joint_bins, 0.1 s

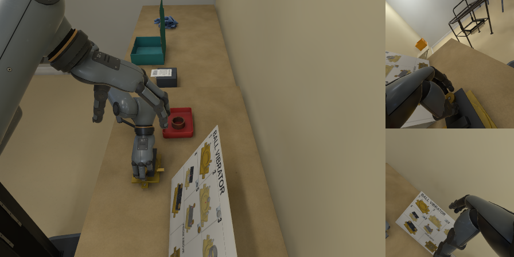R joints 75 73 -30 112 -101 101 -129, 483 -148 474, 0 0 -100, 100 0 0, 96, tips 17 -13 122, 29 106 123, 6 107 125, -18 107 121. L joints 43 55 -63 114 85 -54 -41, 446 52 61, 0 1 -100, 12 99 0, 29, tips 18 -22 123, 25 -66 124, 6 -69 123, -13 -42 57. Torso joints 751. Base. Camera 551 -531 778, 9 73 -68, 99 -13 -1

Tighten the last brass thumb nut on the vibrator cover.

128 128 128 128 128 128 128 255 128 128 128 128 128 128 128 128 128 128 128 128 109 127 134 138 80 130 185 77 128 128 128 128 128 128 128 128 128 128 128 128 128 128 128 128
